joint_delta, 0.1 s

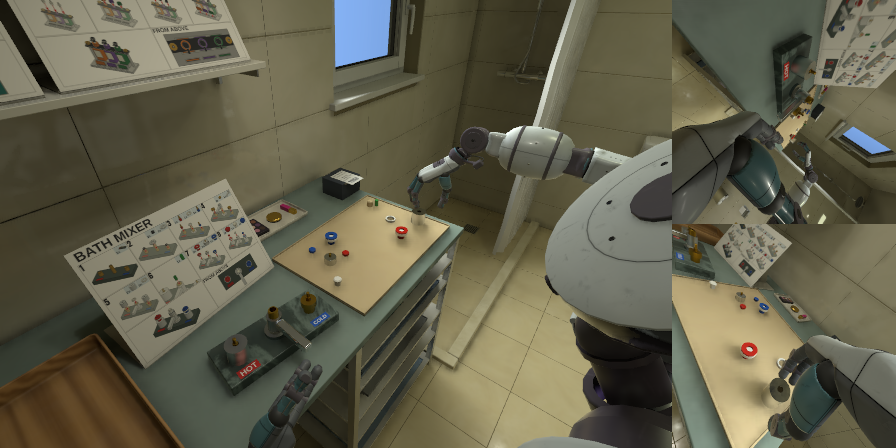R joints 142 87 -104 94 108 -59 -30, 689 -591 892, 0 0 -100, 85 53 0, 61, tips 21 17 153, 34 99 155, 9 98 155. L joints 26 28 21 137 108 -71 114, 502 179 973, 7 -85 52, -45 44 78, 119, tips 21 14 152, 30 -130 154, 6 -130 154. Torso joints 287. Base. Camera 236 388 1504, 56 -61 -56, -75 -67 -1

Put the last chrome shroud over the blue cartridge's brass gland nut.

R478479495491500529503500t500500500i500500500m500501500 L500500500501500500500500t500500500 B500500500
